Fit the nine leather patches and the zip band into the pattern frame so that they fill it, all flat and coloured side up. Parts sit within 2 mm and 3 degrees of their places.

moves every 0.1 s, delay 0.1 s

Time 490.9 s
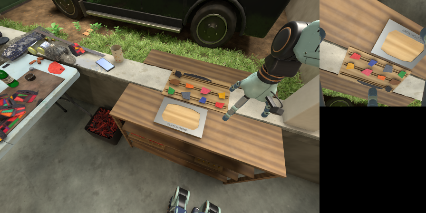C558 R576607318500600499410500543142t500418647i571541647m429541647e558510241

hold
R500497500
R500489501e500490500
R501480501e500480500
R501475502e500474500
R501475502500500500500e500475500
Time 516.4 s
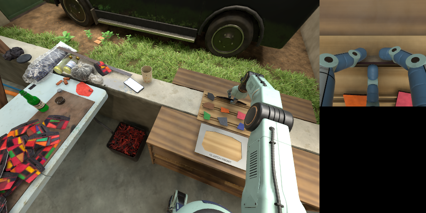C558 R628694388508598520563511423021t500482647i516509646m484509646e589603301

Rt500505500i496498500m504497500
Rt500505500i496498500m504497500
Rt500505500i496498500m504497500
Rt500505500i496498500m504498500
Rt500503500i496497500m501500500
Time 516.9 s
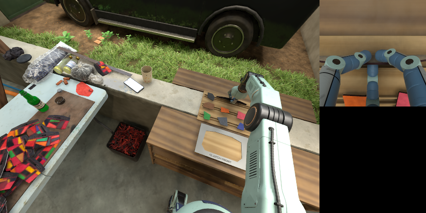C558 R628695388508598520563511423008t500489647i511506647m489506647e589603301

Rt500499500i496497500
Rt500499499i495497500m500500499
Ri495497499
Rt500505498i496498497m506496497
Rt500509497i493496495m510494495
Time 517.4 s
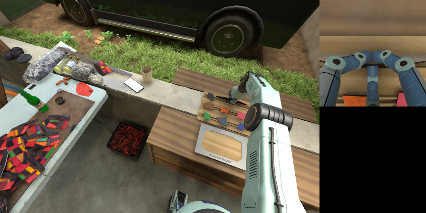C558 R628695388508598520563511423005t500489646i507503647m489507647e589603301

Rt500511496i490495493m513493493
hold
hold
R500497500
R500493500
R500492500
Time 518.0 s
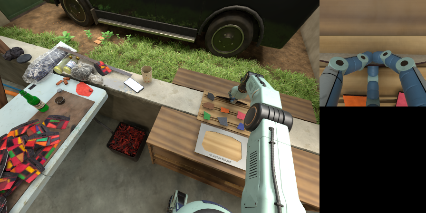C558 R628694388508598520563511423001t500493646i506503646m490506647e589603301

R499492499499500500500
R497491494498500501500
R495487488497500501500
R491487479495500502500
R486489471493500503500
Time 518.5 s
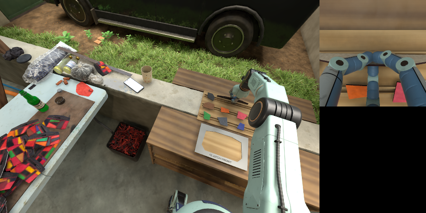C558 R627690386507598519563510423001t500493646i506503646m490506647e589594301

R483493463491500503500
R480496456490500504500
R478498452489500505500
R478498452488500505500
R477498452488500505500
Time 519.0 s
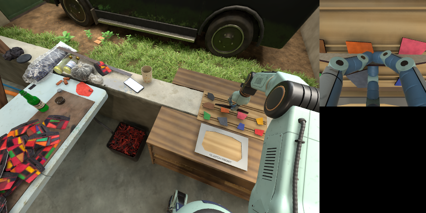C558 R617686364501600503563502422001t500493646i506503646m490506647e587572298

R477498453488500504500
R477498452488500504500
R478498452488500505500
R478499452488500505500
R478500453488500505500
